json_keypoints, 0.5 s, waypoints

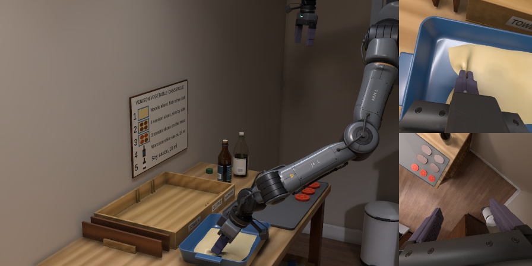R 446 -300 565, 6 2 -100, 71 -70 3, 94. L 416 633 24, 51 3 -86, 5 -100 0, 3. Base. Camera -176 1927 790, 43 -86 -27, -89 -45 0
{"right": {"points": [438.8, -303.0, 684.5, 405.6, -260.0, 563.3, 486.8, -340.0, 566.3]}, "left": {"points": [354.9, 630.2, 127.7, 416.3, 621.8, 24.3, 415.1, 645.0, 24.3]}, "base": [0.0, 0.0, 0.000]}

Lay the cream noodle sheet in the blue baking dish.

{"right": {"points": [438.6, -303.1, 684.3, 405.4, -260.1, 563.1, 486.5, -340.2, 566.1]}, "left": {"points": [352.7, 644.8, 124.6, 414.8, 618.7, 21.2, 411.7, 676.6, 21.0]}, "base": [0.1, 0.1, 0.000]}
